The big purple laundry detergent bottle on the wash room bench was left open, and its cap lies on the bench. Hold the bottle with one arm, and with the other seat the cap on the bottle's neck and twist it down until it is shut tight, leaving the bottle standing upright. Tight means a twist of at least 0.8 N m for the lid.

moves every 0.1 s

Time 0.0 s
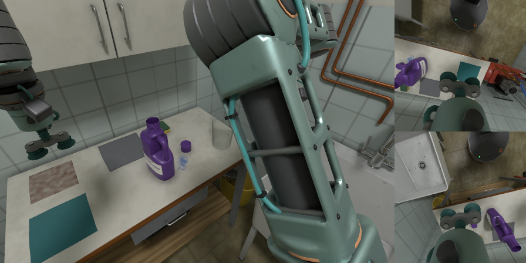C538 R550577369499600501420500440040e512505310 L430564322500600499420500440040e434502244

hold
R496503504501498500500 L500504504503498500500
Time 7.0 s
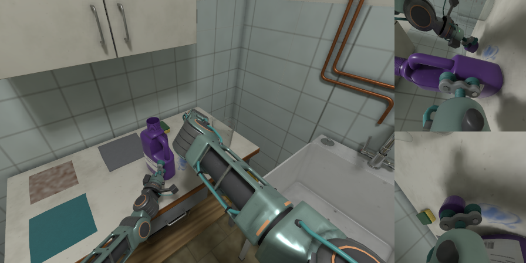C538 R486658436483587546530549418000e498576345 L464653391516504599499600496040e430625270

R494445491500491494500e484467487 L491498499503518500500
R494440490500488492500 L492498503503518499500
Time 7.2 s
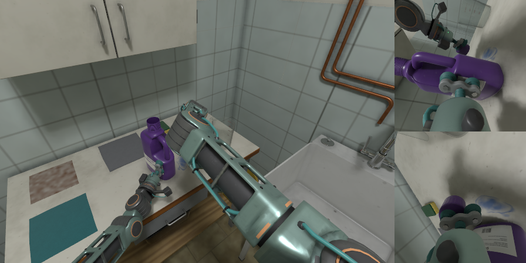C537 R485647434484587546537548421000e495569343 L462652391528501596499600499040e428623270

R493438489497486491500 L496498505502511499500
R493437488494485490500 L501499505500504500460
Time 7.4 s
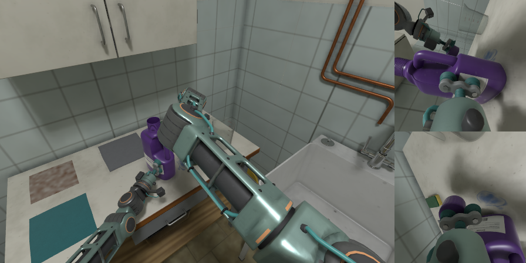C537 R484637433484588545545547424000e493561340 L461652391536500593500600500040e430622271

R493437486492484490500 L504500505
R492439485492485490500 L502500505
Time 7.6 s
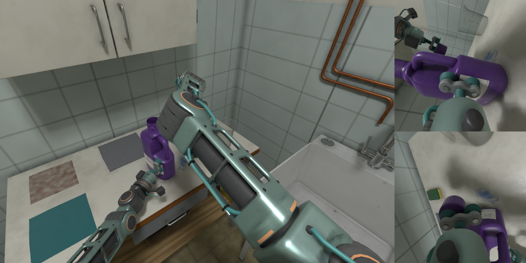C538 R482624430486590540556541428000e494554338 L461652392537500593500600500040e432621272

R491445485492486491500 L501500504
R491454486492488492500 L500500503
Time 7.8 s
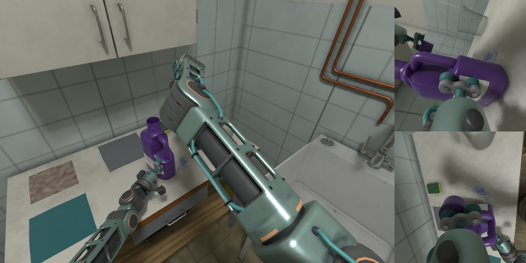C537 R480609426488593534568532434000e497548339 L462652393537500593499600500000e434621273

R493466489494491494500
R496479493496494496500
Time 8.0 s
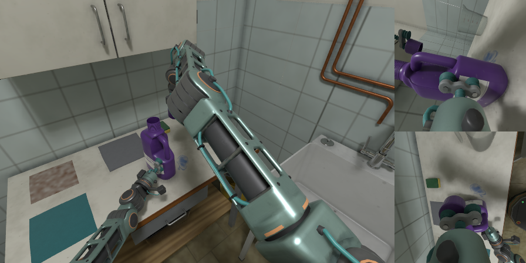C537 R478600424490595529574527438000e501545340 L462652394538501593499600500000e435621274

R498491496497497497500e510494504
R500498499
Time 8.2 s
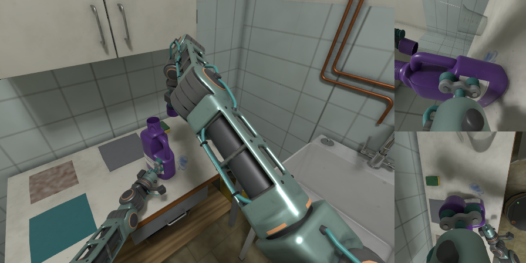C537 R478598423491596528576525440000e502543340 L462652394538501593499600500000e435621273

hold
hold
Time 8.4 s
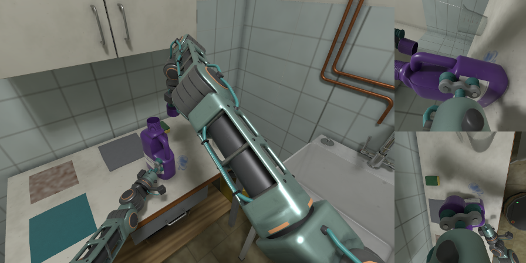C537 R478598423491596528576525440000e503543340 L462652394538501593499600500000e435621274

hold
R500501500498500499500
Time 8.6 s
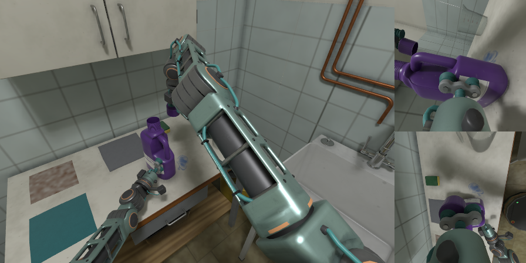C537 R478598423491596527576525440000e503543340 L462652394538501593499600500000e435621274

R500502500
hold
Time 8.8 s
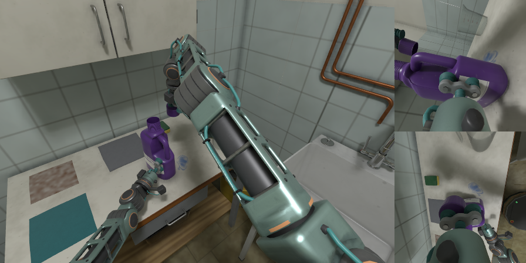C537 R478598423491596527576524440000e504543341 L462652394538501593499600500000e434621273

R500502499499501499500
hold
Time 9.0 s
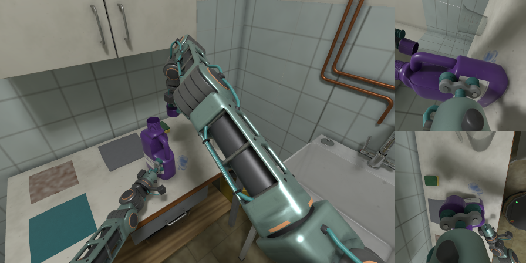C537 R478598423491596527576524439000e503543341 L462652394538501593499600500000e434621273

hold
R500500500
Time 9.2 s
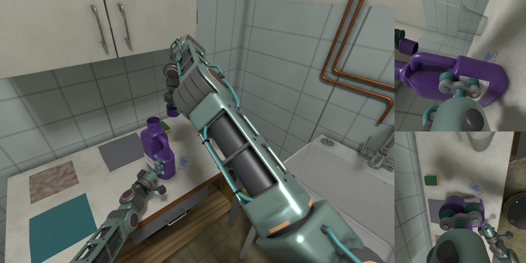C537 R478598423491596527576524439000e503543341 L462652394538501593499600500000e435621274

R499494497498498498500 L500500499
R496486493497496497500e507490498 L501500496
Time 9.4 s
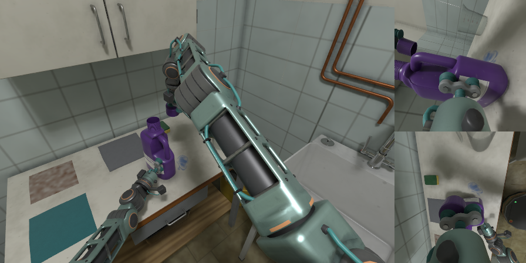C538 R477596422492596526577523441000e504543341 L462652393537501593499600500000e434621273

R491477485495493495500e509484496 L502499492
R485472475493490494500e508483494 L503500488
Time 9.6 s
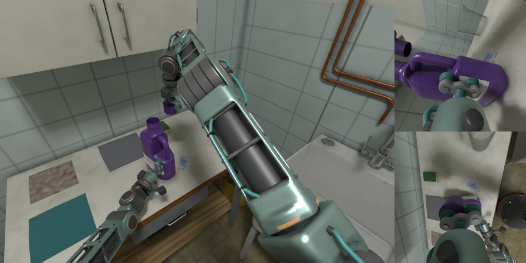C538 R475591418493597522581518445000e506539339 L463652392537501593499600499000e431621272

R481477468493488494500 L504500486
R479488465493489495500 L504499485
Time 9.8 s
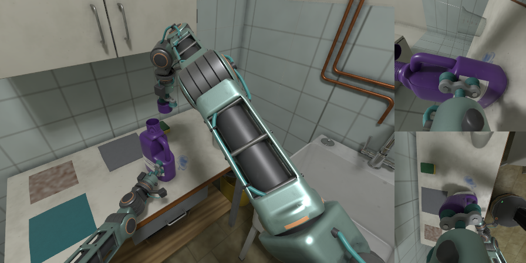C538 R470587412495598518587513452000e506535338 L463652390537501593499600499000e427622271

R481501468494494496500e483488480 L504499487
R484509473e477488474 L503499490
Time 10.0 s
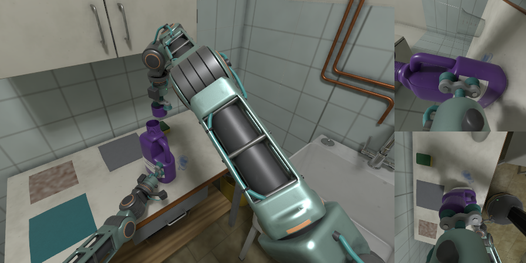C538 R467587407496599515588511454000e503533334 L464652388537501593499600499000e423623269

R489511479e479496480 L503499492
R494510487 L503499494
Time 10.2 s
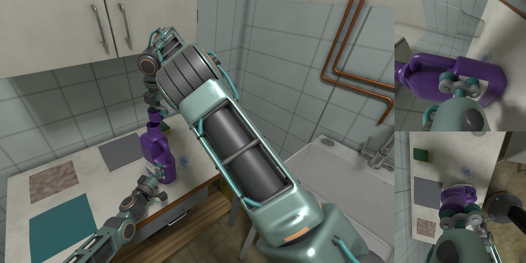C537 R464590402496599514588510454000e498531330 L464652387537501593499600499000e422623269

R498507494
L502499499
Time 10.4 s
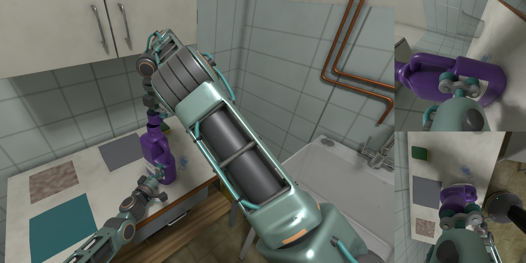C538 R464592401496599514588510454000e496532328 L464652386537501593499600499000e422623268

hold
hold
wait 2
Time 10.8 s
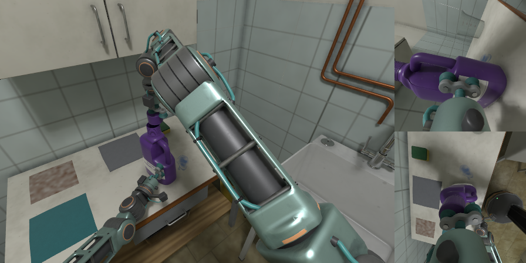C538 R464592401496599514588510454000e496532329 L464652386537501593499600499000e422623268

R502499499
R503498499
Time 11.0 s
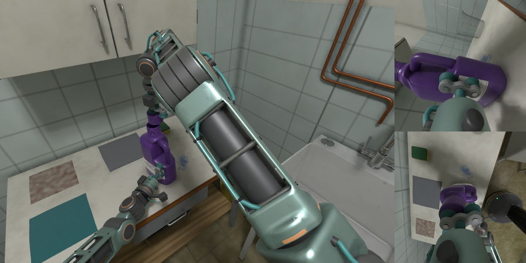C538 R464591401496599514588510454000e496532328 L464652386537501593499600499000e422623268

hold
R501500500
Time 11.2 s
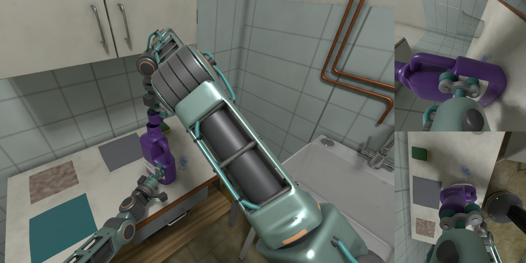C538 R464591401496599514588510454000e496532328 L464652386537501593499600499000e422623268

hold
hold
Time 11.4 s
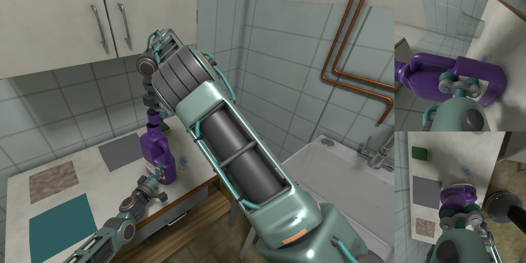C538 R464591401496599514588510454000e497532329 L464652386537501593499600499000e422623268

R500502498
R498503497500500499500
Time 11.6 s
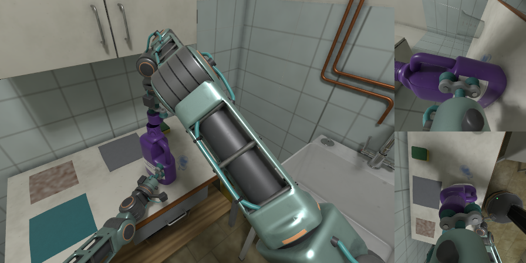C538 R464592401496599514588510454000e496532328 L464652386537501593499600499000e422623268

R497504496
R497503497 L501499500
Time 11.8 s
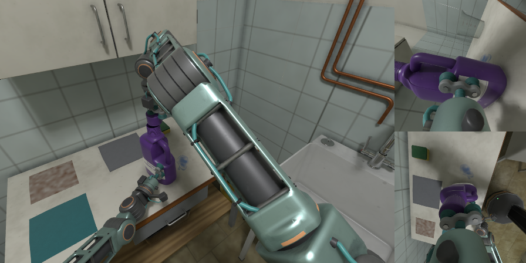C538 R463592400496599514588510454000e495532327 L464652386537501593499600499000e422623268

R498504497500500499500
R498504497
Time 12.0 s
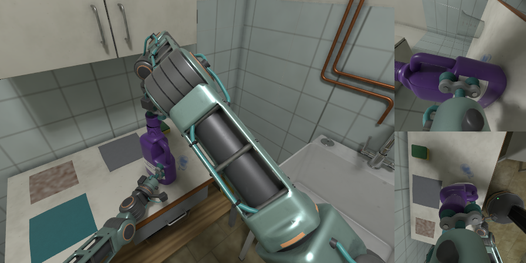C538 R462593400496599515588511454000e494532327 L464652386537501593499600499000e422623268

R497504497500499499500
R498504498
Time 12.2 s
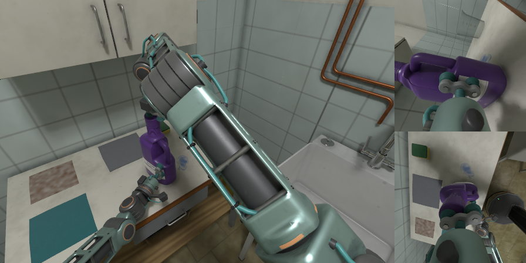C537 R461594399496599515589511455000e493532326 L464652386537501593499600499000e422623268

R500505499
R500505500
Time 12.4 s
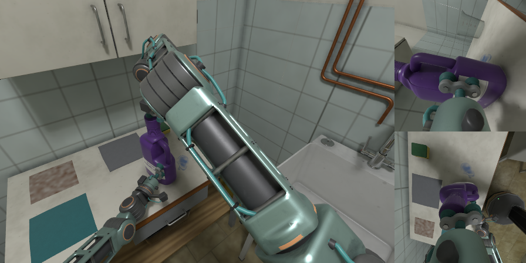C537 R461595399496599515589511455000e492533326 L464652386537501593499600499000e422623268

R499503502498501498500
R499502504496501498500
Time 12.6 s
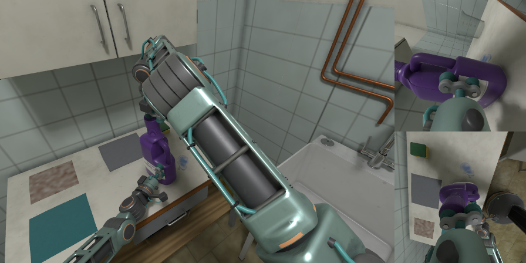C537 R461596400497599514589509455000e493534327 L464652386537501593499600499000e422623268

R500503505493500498500
R501504504491500498500
